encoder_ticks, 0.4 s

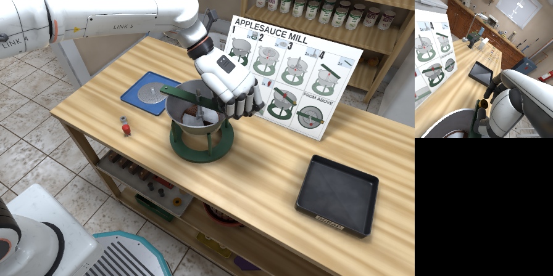R joints 6 20 91 -64 79 74, 652 -194 185, 2 -3 -100, 7 -100 3, 15, tips 25 41 154, 25 93 156, 8 61 105, -14 57 94, -30 55 84. Torso joints 462. Base. Camera 212 -464 729, 46 40 -79, 62 -79 -3
2112,2278,3080,1314,2946,2896,15,25,41,154,25,93,156,8,61,105,-14,57,94,-30,55,84,462,0,0,2048

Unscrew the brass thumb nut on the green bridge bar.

2107,2466,2803,1197,3398,2957,15,25,41,154,24,93,156,8,62,104,-14,57,94,-30,56,84,462,0,0,2048
